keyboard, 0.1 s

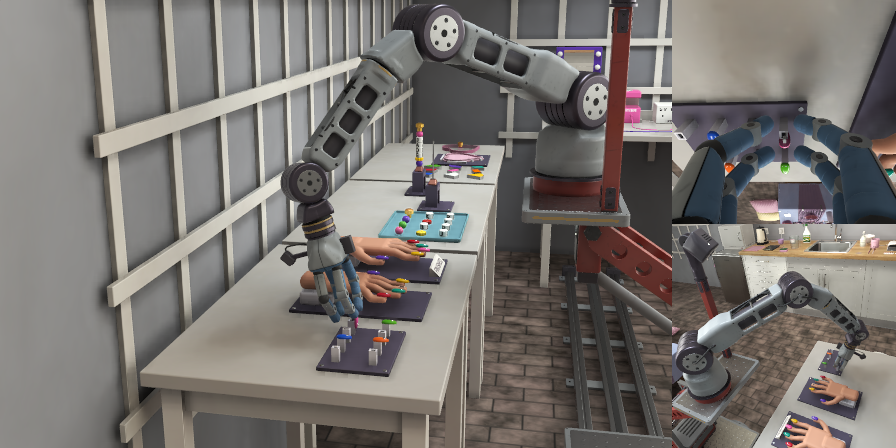R 10 551 1446, 29 95 -9, 24 2 97, 19, tips 18 -17 147, 18 18 147, -18 18 147, -18 -18 147. Camera 606, 0 26 97, 100 2 0

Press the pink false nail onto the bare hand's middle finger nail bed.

> a1 r3 w1 k1 e1 j2
